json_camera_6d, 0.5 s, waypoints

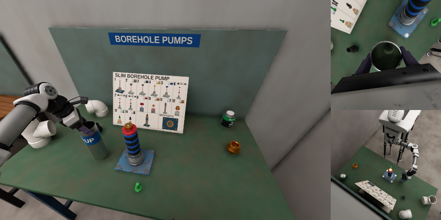R -361 85 592, 27 64 72, 61 47 -64, 75. Base. Head 5 36. Camera 646, 0 -81 -59
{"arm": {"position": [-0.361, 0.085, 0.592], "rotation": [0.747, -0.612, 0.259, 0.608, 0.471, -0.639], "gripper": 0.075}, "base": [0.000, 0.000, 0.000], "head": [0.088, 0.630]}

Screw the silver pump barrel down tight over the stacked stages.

{"arm": {"position": [-0.335, -0.019, 0.557], "rotation": [0.633, -0.685, 0.360, 0.740, 0.401, -0.539], "gripper": 0.064}, "base": [0.000, 0.000, 0.000], "head": [0.088, 0.630]}
